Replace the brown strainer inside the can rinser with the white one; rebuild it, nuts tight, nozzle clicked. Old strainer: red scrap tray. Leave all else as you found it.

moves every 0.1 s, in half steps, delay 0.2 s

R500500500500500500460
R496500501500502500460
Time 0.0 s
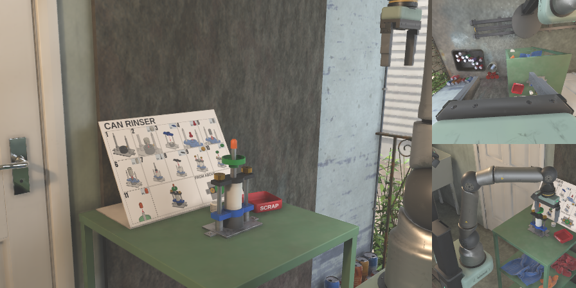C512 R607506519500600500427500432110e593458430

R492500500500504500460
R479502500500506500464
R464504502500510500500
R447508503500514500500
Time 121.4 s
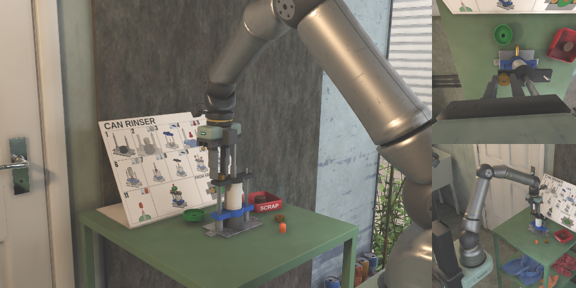C512 R501575515500600500568500573027e536477442

R500500500
hold
R500500500500498500500
R500496500500492500500
R500492500500484500500
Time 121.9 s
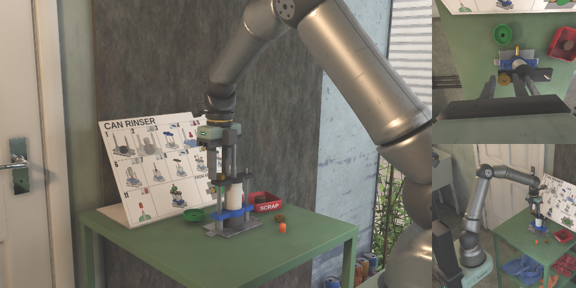C512 R502575515500600500569500572037e536477441

R500484500500466500500
R500474500500448500500
R502462501500434500500
R502452501500422500500
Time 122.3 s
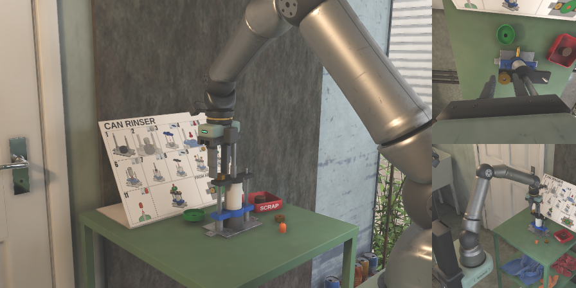C512 R501573515500600500558500582037e538476442

R503442503500416500500
R509438505500416500500
R521442508500414500500
R535448515500410500500
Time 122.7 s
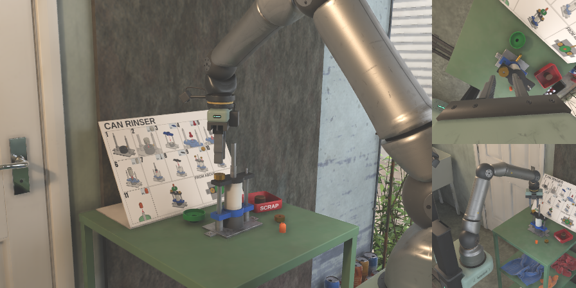C512 R502562515500600500504500600037e544472442

R548460520500408500500
R557476525500406500500
R563494527498404499500
R562510529498404499500
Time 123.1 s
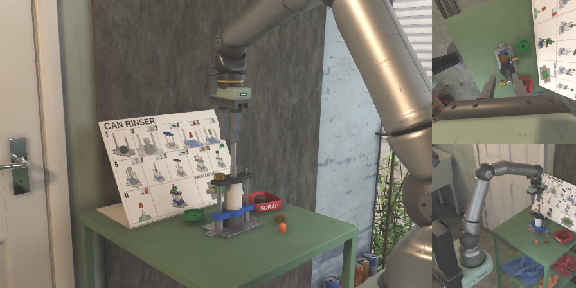C512 R509551519500600500440499580037e553468443

R555530525500404500500
R546550520500402500500
R537562517502400501500
R533566514502400501500
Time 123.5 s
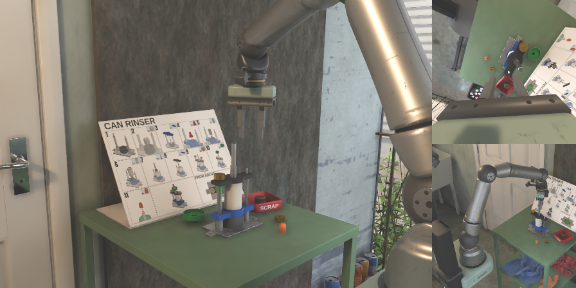C512 R524554525500600500400500510037e561467448

R530568511501400498500
R528570512501400498500
R528570512500398500500
R528568512500398500500
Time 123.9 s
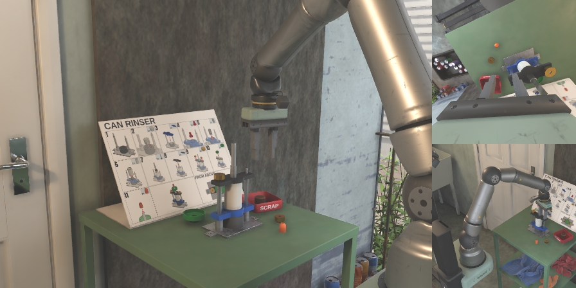C512 R531570528500600500422500438037e563470455

R528568512500400500500
R528568512500400500500
R528568512500402500500
R524566511500402500500
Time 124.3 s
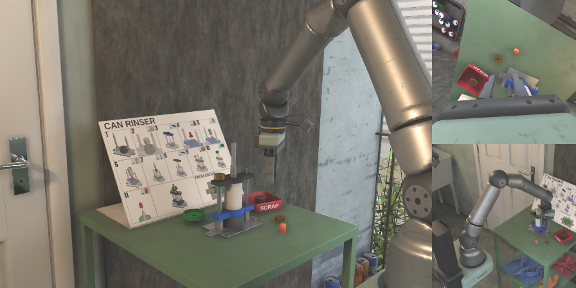C512 R536583530500600500478500402037e566473462

R519558508500406500500
R513546504502414501500
R506532502502434501500
R502520501500458500500
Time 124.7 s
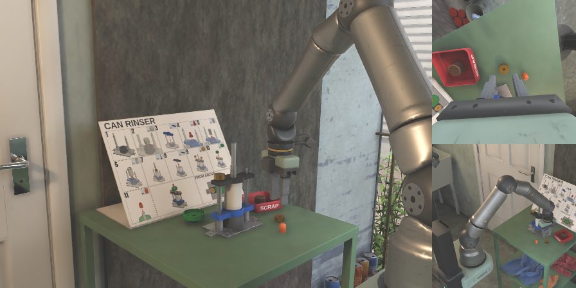C512 R542597533500600500551499414037e571478472

R500510500500480500500
hold
hold
hold
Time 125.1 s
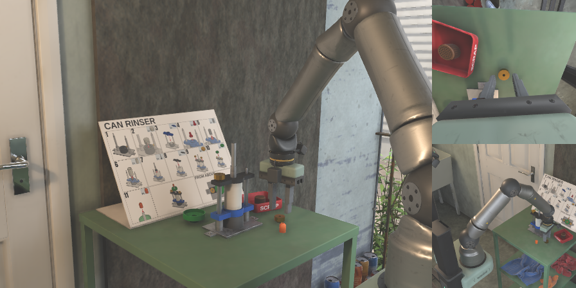C512 R543603533500600500578500437037e574481476

R500502500
R500506500
R500518500
R500526500
R500528500
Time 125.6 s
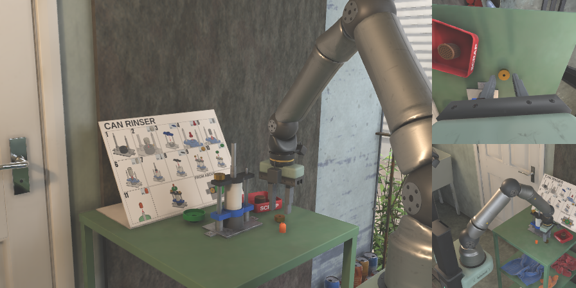C512 R543604533500600501578500437037e574482477

R500524500
R500514500
hold
hold
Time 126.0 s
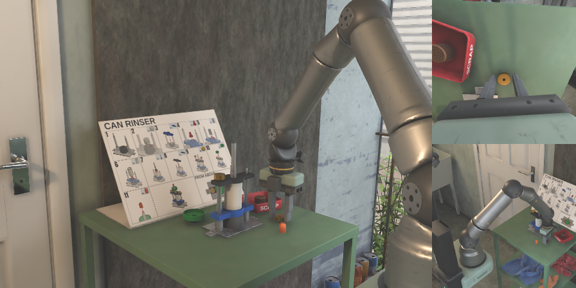C512 R543609533500600500577500437037e573484479

hold
R500500500500500500463
hold
hold
hold
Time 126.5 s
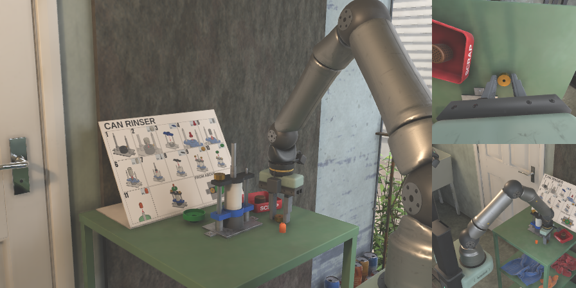C512 R543609533500600500578500437026e573484479

R500492500500494500500
R500476500500484500500
R495460509500470500500
R486450525500456500500
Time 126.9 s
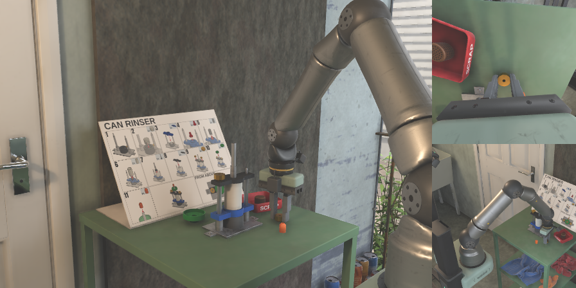C512 R543608533500600500580500440025e573484479

R475444541498450499500
R468444553498452499500
R465444554500456500500
R465442548502458501500
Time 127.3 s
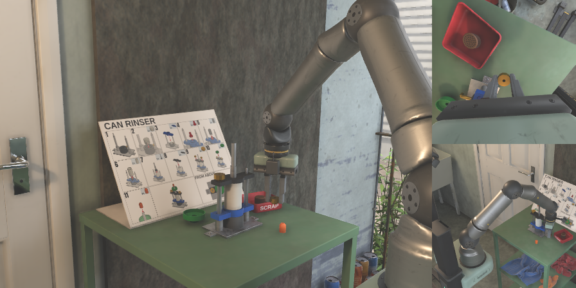C512 R539597540500600500595500469025e576482478

R463440533499458502500
R461438511500460500500
R464440487500460500500
R467442463500460500500
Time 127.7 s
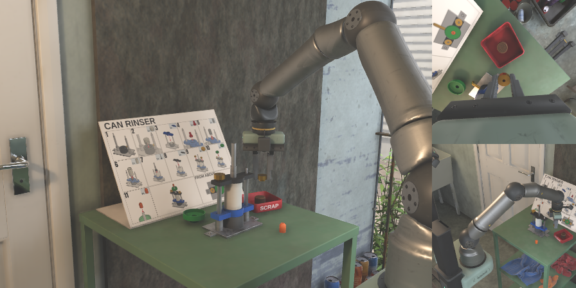C512 R531584549500600500600500502025e577485481

R470446452500460500500
R473452444500458500500
R476464447500456500500
R480480455500454500500
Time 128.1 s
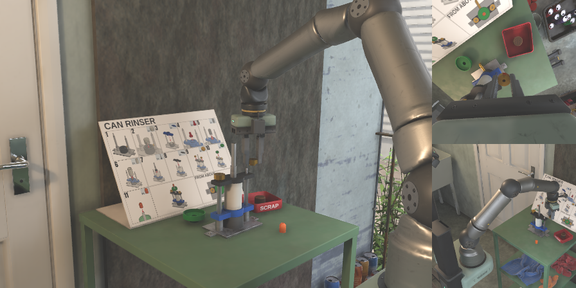C512 R523570539500600500593500537025e577478474

R486498469498458499500e513496498
R495514488498470499500e518510516
R500518500499484502500e515512519
R500510500e510506509
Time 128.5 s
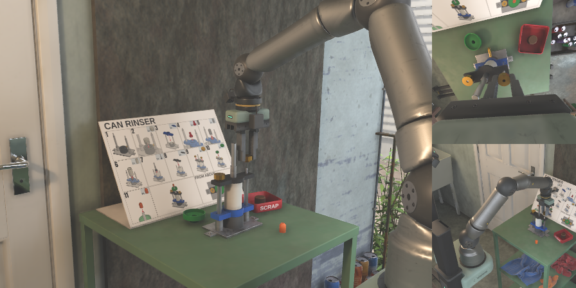C512 R520569532500600500578500563025e579477472

hold
R500500500500500500500
hold
R500502500
R500506500e504506507
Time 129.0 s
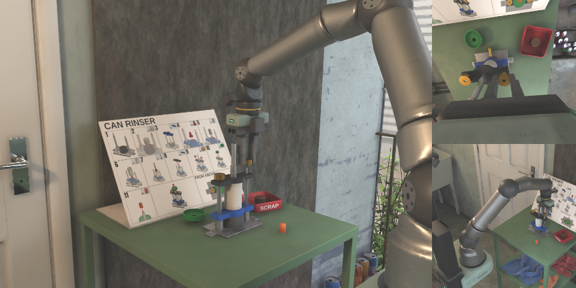C512 R520570532500600500576500565025e581478474

R500510500e507508511
R500516500e507510512
R499518498e505510512
R500518500
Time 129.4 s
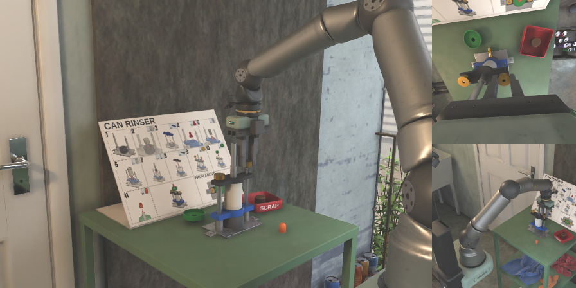C512 R519572532500600500576500565025e582479476

R500514500
R500508500
hold
hold
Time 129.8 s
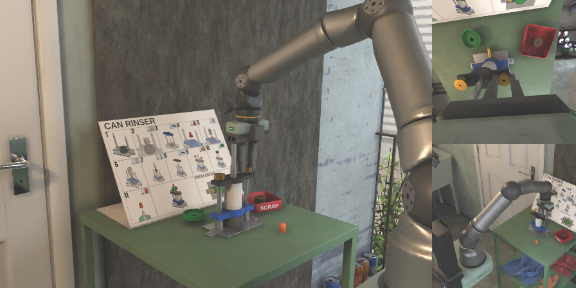C512 R520575532500600500576500565025e582480477

R500504500500546500500
R500504500500592500500
R500504500500606500500
R500504500500608500500
R500504500500610500500
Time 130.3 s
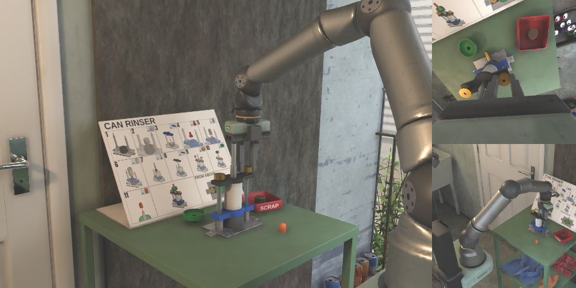C512 R520575532500600500593500536025e580479475

R500504500500610500500
R500504500500610500500
R500504500500610500500
R500504500500610500500
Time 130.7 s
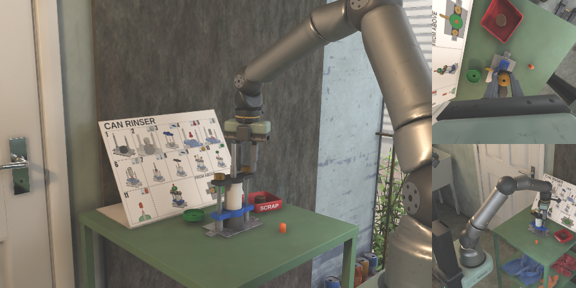C512 R519575532500600500584500446025e573476470

R500504500500608500500
R500504500500610500500
R500504500500610500500
R500504500500610500500
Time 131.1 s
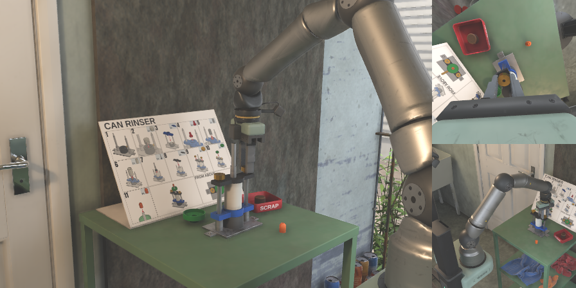C512 R519575532500600500528500404025e568475467

R500504500500610500500
R500504500500610500500
R500504500500610500500
R500504500500610500500
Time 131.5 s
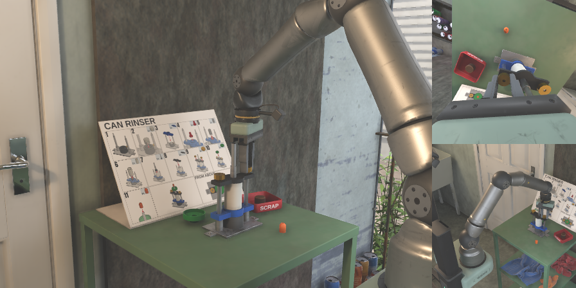C512 R519575532500600500447500415025e563475464

R500504500500610500500
R500504500500610500500
R500504500500610500500
R500504500500610500500
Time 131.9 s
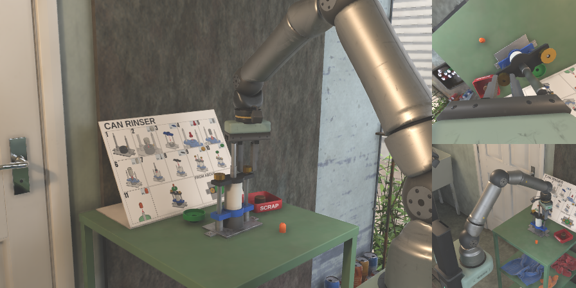C512 R520575532500600500400500492025e557475461

R500504500500610500500
R500504500500608500500
R500504500500610500500
R500504500500610500500
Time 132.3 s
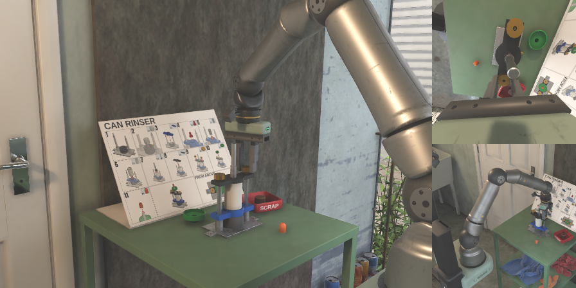C512 R520575532500600500427500568025e552475458

R500504500500610500500
R500504500500610500500
R500504500500610500500e478506491
R500504500500610500500
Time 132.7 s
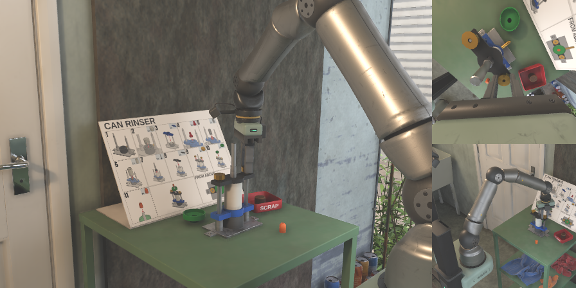C512 R520575532500600500491500600025e548476456

R500504500500610500500
R500504500500608500500
R500504500500600500500
R500504500500564500500e474514490
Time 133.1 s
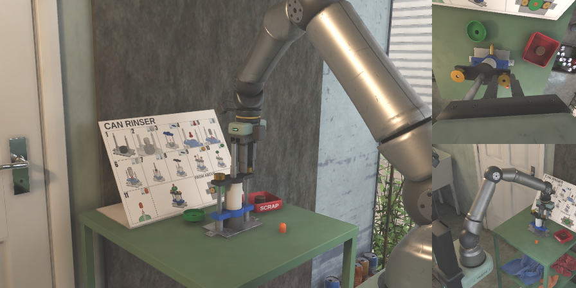C512 R520575532500600500568500573025e542477453

hold
hold
hold
R500504500500500500511
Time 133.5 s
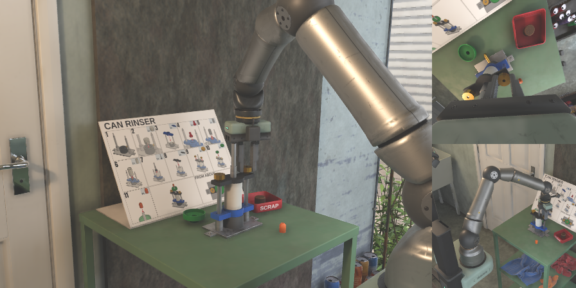C512 R520575532500600500594500534025e538480451

hold
hold
hold
R500498500500476500500
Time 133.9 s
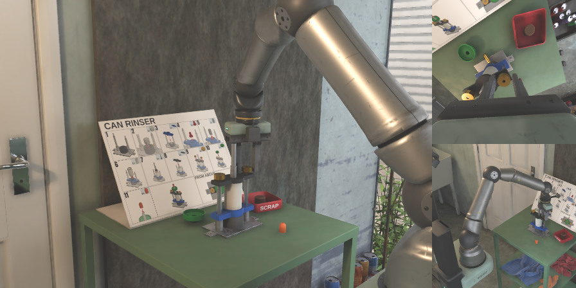C512 R520576532500600500594500534036e538480451

R500498500500432500500
R500500500500402500500
R499500502500394500500
R500500500500392500500
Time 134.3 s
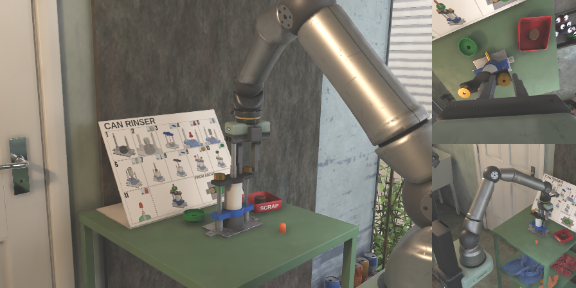C512 R520575532500600500583500555036e540479452

R500498500500392500500
R500498500500392500500
R500500500500392500500
R500500500500392500500
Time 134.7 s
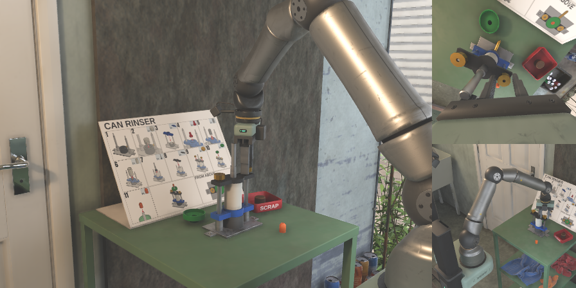C512 R519575532500600500506500600036e547476455

R500500500500392500500
R500500500500392500500
R500500500500394500500
R500498500500392500500
